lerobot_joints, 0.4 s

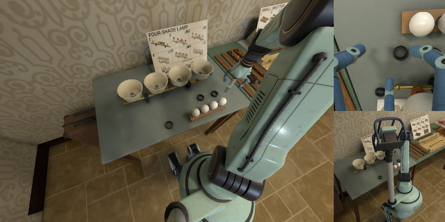R joints 46 17 106 10 51 -111, 307 -326 118, -1 1 -100, 52 86 0, 79, tips 0 -52 146, 40 23 147, -39 23 147. Torso joints 196. Base. Head -22 62. Camera 37 186 625, 44 -18 -88, -38 -93 0
{"j1.pos": 46.0, "j2.pos": 17.0, "j3.pos": 106.0, "j4.pos": 9.8, "j5.pos": 50.7, "j6.pos": -110.7, "grip.pos": 56, "thumb_x.pos": 0.0, "thumb_y.pos": -51.9, "thumb_z.pos": 146.4, "index_x.pos": 39.6, "index_y.pos": 22.8, "index_z.pos": 146.5, "middle_x.pos": -39.5, "middle_y.pos": 22.6, "middle_z.pos": 146.6, "t1.pos": 195.8, "forward.pos": 0.0, "left.pos": 0.0, "turn_left.pos": 0.0, "pan.pos": -22.0, "tilt.pos": 61.9}

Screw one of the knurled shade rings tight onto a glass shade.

{"j1.pos": 38.9, "j2.pos": 21.7, "j3.pos": 107.4, "j4.pos": 9.7, "j5.pos": 43.7, "j6.pos": -103.7, "grip.pos": 49, "thumb_x.pos": 0.0, "thumb_y.pos": -44.4, "thumb_z.pos": 146.4, "index_x.pos": 35.6, "index_y.pos": 20.6, "index_z.pos": 146.5, "middle_x.pos": -35.5, "middle_y.pos": 20.3, "middle_z.pos": 146.6, "t1.pos": 195.8, "forward.pos": 0.1, "left.pos": 0.2, "turn_left.pos": 0.0, "pan.pos": -22.0, "tilt.pos": 61.9}
